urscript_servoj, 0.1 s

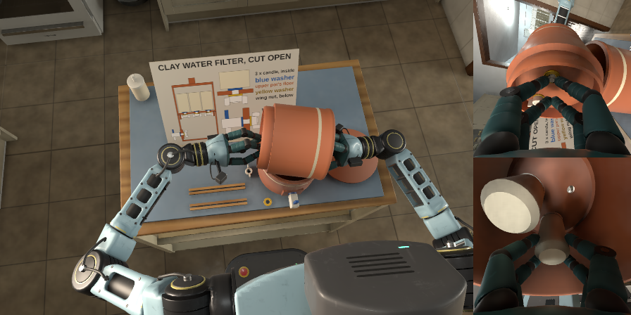R joints 5 36 -19 105 131 -69 115, 391 -63 1089, -5 99 13, -38 10 -92, 35, tips 19 -25 130, 19 26 131, -19 24 131, -19 -24 130. L joints 20 54 -37 110 -45 48 111, 432 64 1088, 10 -99 -11, -25 8 -97, 7, tips 18 11 131, 19 -12 131, -19 -7 131, -19 5 131. Torso joints 791. Base. Camera 116 150 1941, 32 -3 -95, -11 -99 0
servoj([0.0802, 0.6228, -0.3260, 1.8292, 2.2859, -1.2008, 2.0118]) # right
rq_move(176) # right
set_thumb([0.019, -0.025, 0.130]) # right
set_index([0.019, 0.026, 0.131]) # right
set_middle([-0.019, 0.024, 0.131]) # right
set_ring([-0.019, -0.024, 0.130]) # right
servoj([0.3508, 0.9417, -0.6386, 1.9178, -0.7860, 0.8300, 1.9391]) # left
rq_move(240) # left
set_thumb([0.018, 0.011, 0.131]) # left
set_index([0.019, -0.012, 0.131]) # left
set_middle([-0.019, -0.007, 0.131]) # left
set_ring([-0.019, 0.005, 0.131]) # left
set_torso([0.791])
set_base([0.000, 0.000, 0.0000])

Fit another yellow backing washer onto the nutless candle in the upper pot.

servoj([0.0798, 0.6214, -0.3260, 1.8294, 2.2868, -1.2004, 2.0106]) # right
rq_move(211) # right
set_thumb([0.018, -0.009, 0.125]) # right
set_index([0.021, -0.001, 0.121]) # right
set_middle([-0.017, -0.002, 0.121]) # right
set_ring([-0.017, 0.001, 0.120]) # right
servoj([0.3507, 0.9417, -0.6396, 1.9200, -0.7869, 0.8278, 1.9405]) # left
rq_move(255) # left
set_thumb([0.018, 0.012, 0.130]) # left
set_index([0.019, -0.010, 0.130]) # left
set_middle([-0.019, -0.007, 0.130]) # left
set_ring([-0.019, 0.005, 0.130]) # left
set_base([0.000, 0.000, 0.0003])
